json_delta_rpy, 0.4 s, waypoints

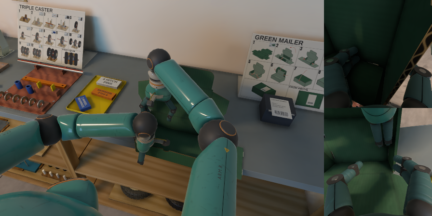R 563 -42 966, -1 0 -100, 3 100 0, 70, tips 0 -44 145, 12 43 147, -12 43 147. L 475 -20 862, 31 13 -94, -95 -3 -31, 88, tips 0 53 146, 12 -53 146, -12 -52 147. Base. Camera 3 -207 1551, 71 19 -68, 28 -96 2

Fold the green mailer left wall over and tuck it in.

{"right": {"position": {"x": 2.7, "y": 0.8, "z": -12.7}, "rotation": {"roll": 0.3, "pitch": 0.1, "yaw": -0.6}, "thumb": {"thumb_x": 0.0, "thumb_y": -0.3, "thumb_z": 0.1}, "index": {"index_x": 0.0, "index_y": 0.1, "index_z": 0.0}, "middle": {"middle_x": 0.0, "middle_y": 0.4, "middle_z": 0.0}}, "left": {"position": {"x": -0.5, "y": 1.2, "z": -6.2}, "rotation": {"roll": 0.2, "pitch": 1.9, "yaw": 0.0}, "grip": 0.58, "thumb": {"thumb_x": 0.0, "thumb_y": 0.1, "thumb_z": 0.0}, "index": {"index_x": 0.0, "index_y": 11.1, "index_z": 2.1}, "middle": {"middle_x": 0.0, "middle_y": -0.7, "middle_z": 0.0}}, "base": {"forward": 0.2, "left": 0.0, "turn_left": 0.0}}
